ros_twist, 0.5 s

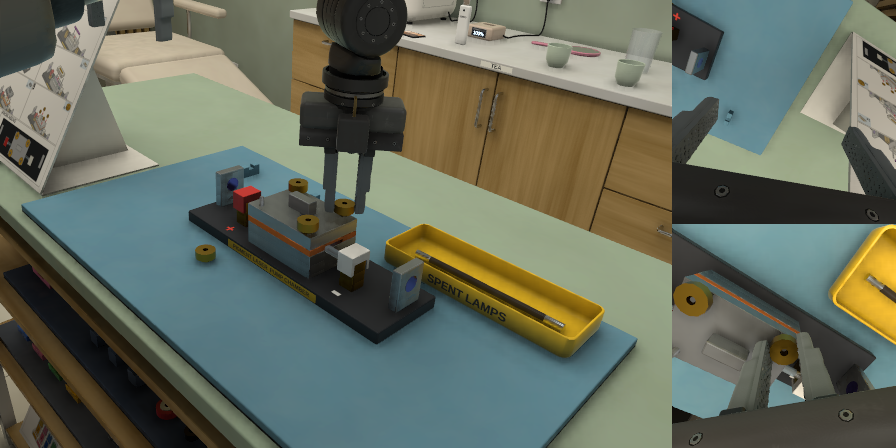R 609 -274 952, 0 0 -100, 50 -87 0, 24. L 627 70 1098, 0 0 -100, 0 100 0, 110. Camera 50 -554 1258, 78 40 -48, 49 -87 7

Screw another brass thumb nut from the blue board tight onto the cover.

right_twist: {linear: {x: 0.001, y: 0.001, z: 0.000}, angular: {x: 0.00, y: 0.00, z: -2.22}}
right_gripper: {position: 0.014}
left_twist: {linear: {x: 0.000, y: 0.000, z: 0.000}, angular: {x: 0.00, y: 0.00, z: 0.00}}
left_gripper: {position: 0.110}
